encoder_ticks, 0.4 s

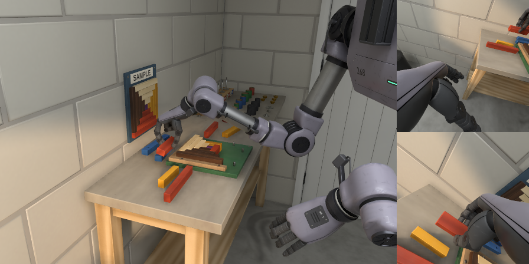R joints 13 2 105 -14 -80 21, 544 -329 963, 7 -4 -100, 92 -39 8, 26, tips 15 26 125, 22 67 126, 5 66 126, -12 42 57, -28 39 52. L joints -34 12 135 -144 70 -153, 236 68 930, -19 -63 -75, -96 -5 29, 96, tips 15 12 123, 26 -105 124, 5 -106 125, -16 -106 122, -40 -102 103. Torso joints 760. Base. Camera 514 675 1387, -7 -93 -36, -100 6 2
2200,2073,3241,1893,1142,2290,26,15,26,125,22,67,126,5,66,126,-12,42,57,-28,39,52,1660,2181,3581,405,2840,309,96,15,12,123,26,-105,124,5,-106,125,-16,-106,122,-40,-102,103,760,0,0,2048

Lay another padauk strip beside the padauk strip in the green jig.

1899,2232,3449,1890,1341,2452,11,16,39,121,22,61,124,5,59,123,-12,42,56,-27,40,51,1658,2179,3581,403,2839,308,96,15,12,123,26,-105,124,5,-106,125,-16,-106,122,-40,-102,103,760,0,0,2048
